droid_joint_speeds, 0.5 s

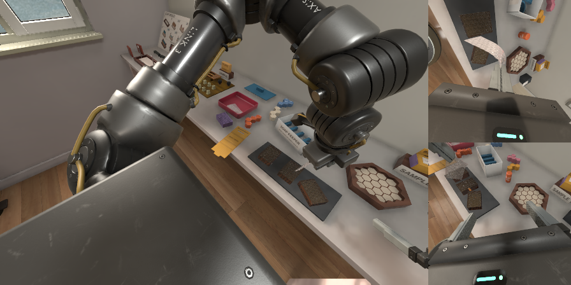R joints 65 51 -53 137 -62 -24 -86, 495 -141 149, 54 63 -56, 83 -50 23, 110. L joints 124 12 -105 127 -67 -9 95, 485 45 180, 48 -18 -86, 80 -30 52, 1. Torso joints 676. Base. Camera 100 60 519, 42 51 -75, 77 -64 0

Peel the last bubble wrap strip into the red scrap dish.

[0.00, 0.00, 0.00, 0.00, 0.00, 0.00, 0.00, 0.00, 0.07, 0.02, 0.00, -0.01, 0.03, 0.07, -0.02, 1.00, 0.002, 0.000, 0.000, 0.000]
